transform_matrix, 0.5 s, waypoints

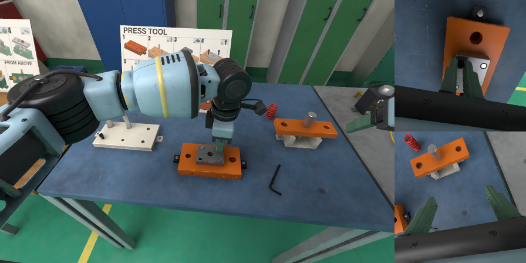R 489 -326 201, 54 -7 -84, -13 -99 0, 80. L 528 -18 65, 1 0 -100, -100 6 -1, 11. Base. Head 7 46. Camera 196 10 457, 69 8 -72, 12 -99 0
right matrix: 0.832 -0.134 0.539 0.489 -0.113 -0.991 -0.071 -0.326 0.543 -0.002 -0.840 0.201; gripper: 0.080
left matrix: -0.056 -0.998 0.008 0.528 -0.998 0.056 -0.001 -0.018 0.000 -0.008 -1.000 0.065; gripper: 0.011
base: 0.000 0.000 0.000
head: 0.120 0.798

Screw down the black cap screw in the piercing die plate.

left matrix: -0.516 -0.857 0.006 0.529 -0.857 0.516 -0.004 -0.018 0.000 -0.007 -1.000 0.065; gripper: 0.000
head: 0.118 0.797
